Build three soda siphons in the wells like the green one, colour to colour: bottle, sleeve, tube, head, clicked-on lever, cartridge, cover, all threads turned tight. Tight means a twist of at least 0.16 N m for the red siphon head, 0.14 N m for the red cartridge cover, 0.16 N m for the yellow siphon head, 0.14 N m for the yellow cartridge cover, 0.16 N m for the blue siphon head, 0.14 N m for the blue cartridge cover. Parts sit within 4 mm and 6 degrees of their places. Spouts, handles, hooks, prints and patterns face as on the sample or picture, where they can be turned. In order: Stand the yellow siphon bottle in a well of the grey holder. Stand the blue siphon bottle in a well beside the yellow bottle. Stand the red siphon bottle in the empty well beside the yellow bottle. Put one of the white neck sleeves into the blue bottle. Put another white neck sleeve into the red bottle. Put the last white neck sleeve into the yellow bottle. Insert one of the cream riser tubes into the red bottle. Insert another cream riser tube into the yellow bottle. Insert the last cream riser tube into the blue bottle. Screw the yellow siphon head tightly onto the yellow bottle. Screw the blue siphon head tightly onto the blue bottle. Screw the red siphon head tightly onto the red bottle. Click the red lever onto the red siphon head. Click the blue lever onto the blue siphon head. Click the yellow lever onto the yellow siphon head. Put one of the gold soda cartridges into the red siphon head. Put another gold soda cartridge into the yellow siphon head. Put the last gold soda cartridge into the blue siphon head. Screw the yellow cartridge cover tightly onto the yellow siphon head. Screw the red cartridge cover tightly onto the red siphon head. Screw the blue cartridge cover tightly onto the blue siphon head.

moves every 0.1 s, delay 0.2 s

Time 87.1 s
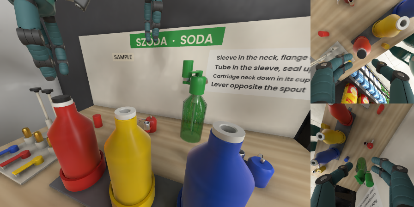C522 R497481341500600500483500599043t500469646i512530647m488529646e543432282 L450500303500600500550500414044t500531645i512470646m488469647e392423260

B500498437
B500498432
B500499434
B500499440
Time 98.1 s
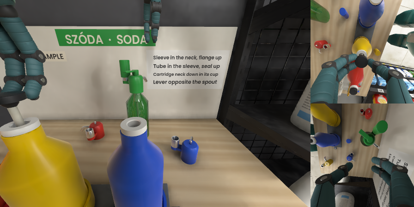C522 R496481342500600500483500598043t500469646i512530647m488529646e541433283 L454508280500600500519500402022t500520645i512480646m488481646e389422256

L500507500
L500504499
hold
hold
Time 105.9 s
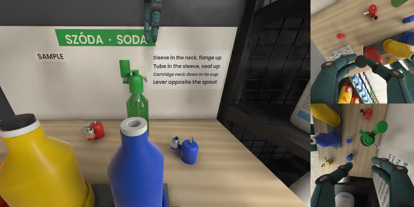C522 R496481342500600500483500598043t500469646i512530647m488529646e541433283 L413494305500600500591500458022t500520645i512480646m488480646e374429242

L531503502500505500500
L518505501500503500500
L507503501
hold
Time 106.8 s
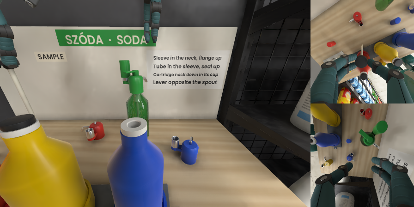C522 R496481342500600500483500599043t500469646i512530647m488529646e541433282 L427496306500600500587500451022t500520645i512480646m488480646e380426249

B497510492
B495518486
B493524481
R498500500500500500500 B491529477
R499500500 B490532474
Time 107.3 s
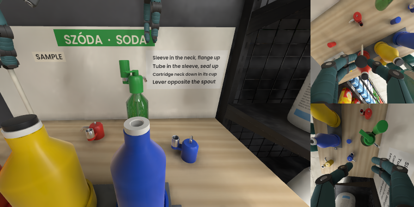C522 R496481342500600500483500599043t500469646i512530647m488529646e540433282 L427496306500600500587500451022t500520645i512480646m488480646e379426249

B491534473
B491533473
B491531475
B492527478
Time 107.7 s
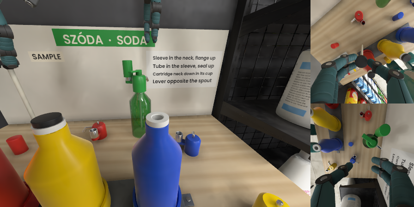C522 R496481342500600500483500599043t500469646i512530647m488529646e540433282 L427496306500600500587500451022t500520645i512480646m488480646e379426249

B494521483
B496515488
B498508493
hold
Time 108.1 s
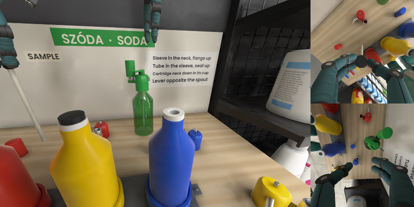C522 R496481342500600500483500599043t500469646i512530647m488529646e541433283 L427496306500600500587500451022t500520645i512480646m488480646e380427249

hold
hold
hold
hold
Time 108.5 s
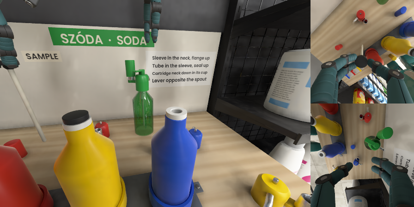C522 R496481342500600500483500599043t500469646i512530647m488529646e541433282 L427496306500600500587500451022t500520645i512480646m488480646e380426249

R508496496 L505492499
R520493490 L512483497
R535492483 L525475494
R546495476 L535474491
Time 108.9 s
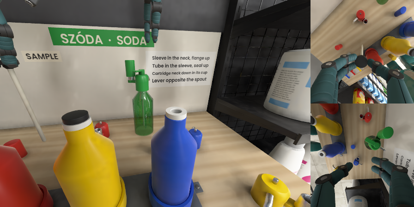C522 R499480341500600500483500599043t500469646i512530647m488529646e548430282 L429494306500600500587500451022t500520645i512480646m488480646e381425249

R553497473e567482485 L541475490
R555498472e564486480 L543477490e524480511
R556499471e561491476 L545478489
R556499471e557496474 L546478489
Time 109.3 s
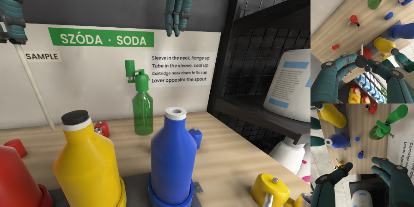C522 R522478329500600500483500599043t500469646i512530647m488529646e575423277 L446482301500600500587500451022t500520645i512480646m488480646e389418253

R557502471e554499471 L546480489
R556502471e551502468 L546481489
R554501472e547505466 L546481489
R552503473500500499500e542506465 L547481488
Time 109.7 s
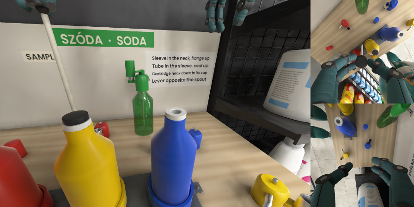C522 R543478318499600500483500599043t500469646i512530647m488529646e599422264 L463474297500600500587500451022t500520645i512480646m488480646e402411257

R543504478 L547481488
R532507484 L546484489
R517506492 L546484489
R506503497 L545485490e538489500
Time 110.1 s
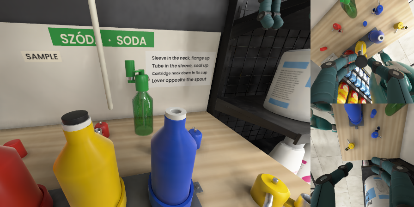C522 R563480308500600501483499599043t500469646i512530647m488529646e614426251 L483466292500600500587500451022t500520645i512480646m488480646e418405260

R501501500 L538489491
L530493492
L517497496
L506500499
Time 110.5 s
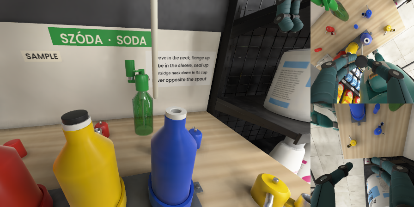C522 R566481306500600500483500599043t500469646i512530647m488529646e615426250 L501460287500600500587500451022t500520645i512480646m488480646e433402261

L501501500
hold
hold
L503507505
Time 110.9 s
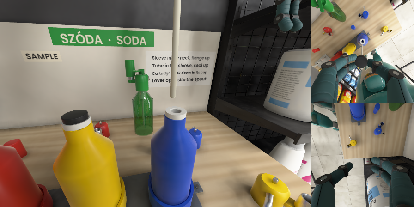C522 R566481306500600500483500599043t500469646i512530647m488529646e615426250 L504460286500600500587500451022t500520645i512480646m488480646e434402261

L505513510
L505516509
L504516506
L502516502
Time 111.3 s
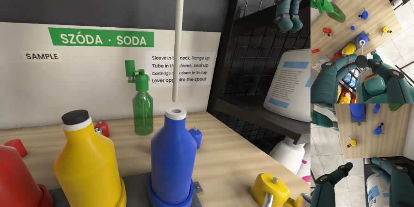C522 R566481306500600500483500599043t500469646i512530647m488529646e615426250 L506464289500600500587500451022t500520645i512480646m488480646e436404263

L500518500
L499526500e500505505
L500534501e501507507
L501537500e503509508
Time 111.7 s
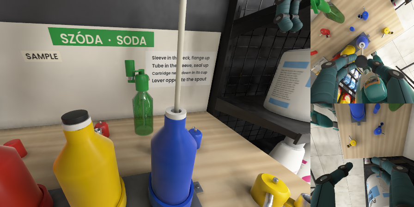C522 R566481306500600500483500599043t500469646i512530647m488529646e615426250 L507472290500600500587500451022t500520645i512480646m488480646e436406266

L501539500
L501538500
L500539500
L500539500
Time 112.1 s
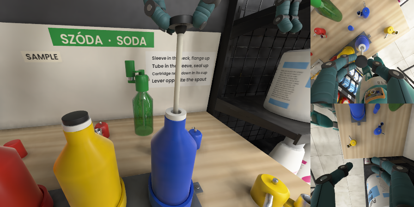C522 R566481306500600500483500599043t500469646i512530647m488529646e615426250 L507490290500600500587500451022t500520645i512480646m488480646e438412270

L501537500
L501534500e508510507
L501529500
L500521500
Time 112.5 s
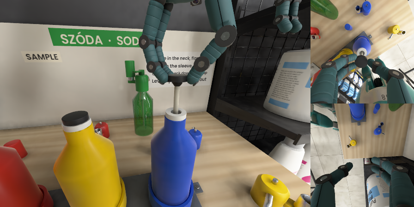C522 R566481306500600500483500599043t500469646i512530647m488529646e615426250 L507505290500600499587500451022t500520645i512480646m488480646e441418274

L500514500
L500507500
L500503500
hold
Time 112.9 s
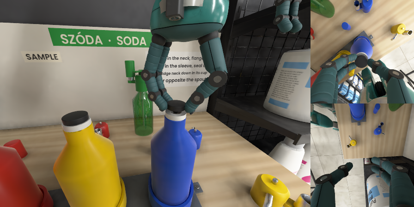C522 R566481306500600500483500599043t500469646i512530647m488529646e615426250 L507513290500600500587500451022t500520645i512480646m488480646e442420276

L500500500
hold
hold
Lt500495499i500504499m500505499
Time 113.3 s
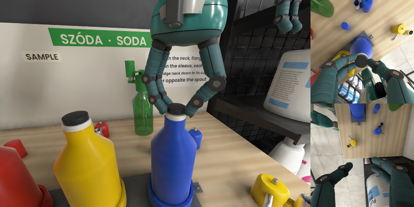C522 R566481306500600500483500599043t500469646i512530647m488529646e615426250 L507513290500600500587500451022t500520645i512480646m488480646e442420276

Lt500499500i500501500m500501500
Lt500501500i500499500m500499500
Lt500502500i500497500m500497500
Lt500503500i500496500m500496500
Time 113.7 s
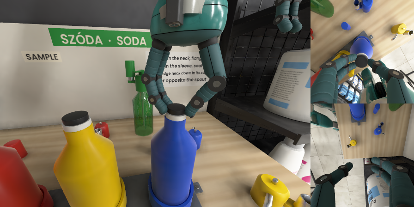C522 R566481306500600500483500599043t500469646i512530647m488529646e615426250 L507513290500600500587500451024t500521645i512479646m488479646e442420276

Lt500506500i500494500m500494500
Lt500506500i500495500
Lt500505500i500496500m500496500
Lt500503500
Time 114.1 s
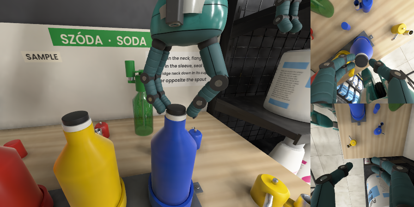C522 R566481306500600500483500599043t500469646i512530647m488529646e615426250 L507513290500600500587500451035t500526645i512474646m488474646e442420276

hold
hold
hold
L500490500
R500500499500499500500t500496500i500504500m500504500 L498481501
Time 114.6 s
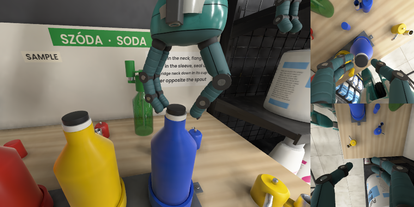C522 R566481306500600500483500599043t500469646i512530647m488529646e615426250 L507513290500600500587500451040t500529645i512472646m488472646e442420276

R499501495500492500500t500490500i500510500m500511500 L489478504
R497504491500483500500 L478482508
R495512486500472500500m500507500 L465483514
R494520481501464500500 L453482519e458495491
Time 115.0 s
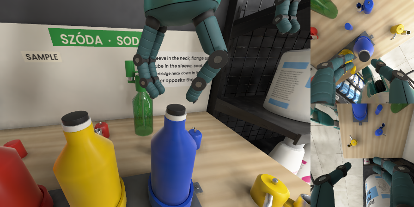C522 R565483304500600500466500594060t500460646i512538647m488538646e616427249 L501504293500600500587500451040t500529645i512472646m488472646e436417274

R494527479501460500500 L447482521e455496488
R494531479500459500500 L446483521e456498486
R495540480500462500500e506510498 L446484521
R495548482500466500500e505511500 L445484521
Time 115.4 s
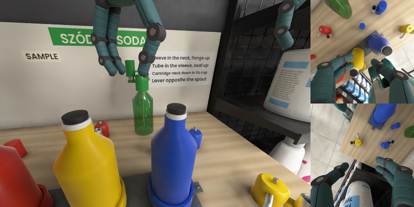C522 R563492296500600500424500565063t500459646i512539647m488540646e620431247 L481497301501600500587499451040t500529645i512472646m488472646e417415269

R496554486500473500500e502513506 L445484522
R497557490500480500500 L444485522
R498557494500487500500 L445485522
R498556496500491501500 L446485522
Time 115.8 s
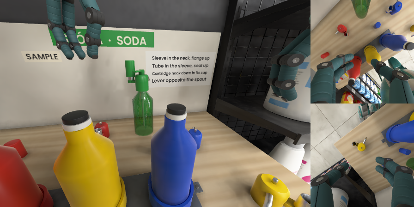C522 R561518289500600500403500526063t500459646i512539647m488540646e621437249 L454489311501600500587499451040t500529645i512472646m488472646e401418262

R499555497500494501500 L445486522
R499550498500496500500 L445486522e484506490
R500540499 L446487521e488504493
R500529500e495511510 L449489520e490506496
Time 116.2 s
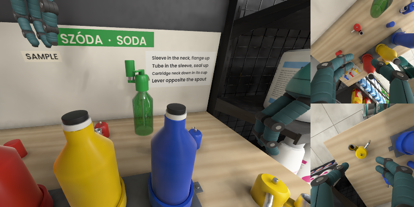C522 R561538288500600499402500518063t500459646i512539647m488540646e620446256 L434484319501600500587499451040t500529645i512472646m488472646e392421257

R500516500 L458493517e495505499
R500505501 L469494513e498503500
R501504499500500500500 L483502507
L494501503
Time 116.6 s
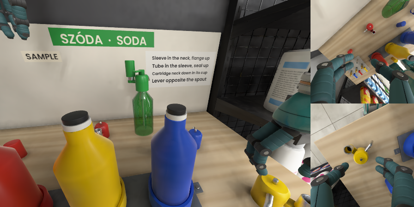C522 R561547288500600500402500517063t500459646i512539647m488540646e618450259 L414481327500600500587499451040t500529645i512472646m488472646e389423257

L499501501
hold
L500500500
hold
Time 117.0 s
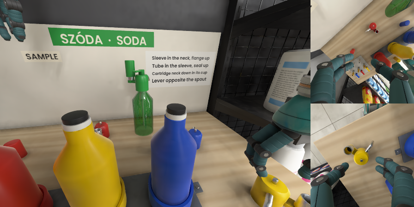C522 R561547288500600500401500517063t500459646i512539647m488540646e618450259 L413481327500600500587500451040t500529645i512472646m488472646e389424257

R500502500
R501509499500502500500
R503517499500503500500
R502522499500502500500
R501524500500501500500
R500524500
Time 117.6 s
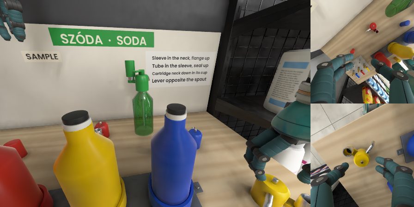C522 R561553287500600500402500520063t500459646i512539647m488540646e618453261 L413481327500600500587500451040t500529645i512472646m488472646e389424257

R500521500t500504500i500496500m500496500
R500514500t500512500i500488500m500488500
R500507500t500512500m500488500
Rt500504499i500497499m500497500
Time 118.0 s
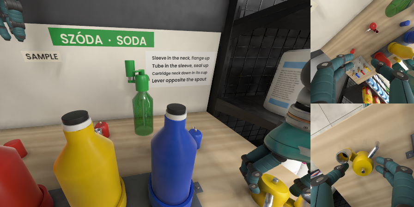C522 R561561287500600500402500520060t500461646i512538647m488538646e617459263 L413481327500600500587500451040t500529645i512472646m488472646e389424257

Rt500514496i500489497m500489498
Rt500526491i500480494m500480495
Rt500533487i500474492m500473492
hold
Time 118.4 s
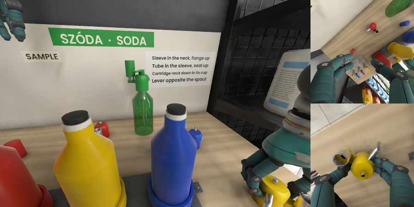C522 R561562287500600500402500520043t500470645i512529646m488530646e617459263 L413481327500600500587500451040t500529645i512472646m488472646e389424257

Rt500532487i500474492m500473491
Rt500531488i500475493m500474492
Rt500530488i500476492m500475492
Rt500529489i500477493m500476493
Rt500528489i500478493
R500498500t500528490m500477493
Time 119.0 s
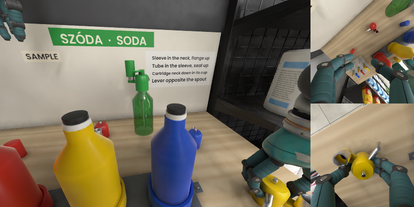C522 R561562287500600500402500520041t500471645i512528646m488529646e617459263 L413481327500600500587500451040t500529645i512472646m488472646e389424257

R500490500t500527490
R500480500
R499468500e504479492
R498458499500499500500e504474489
R495453499500497500500
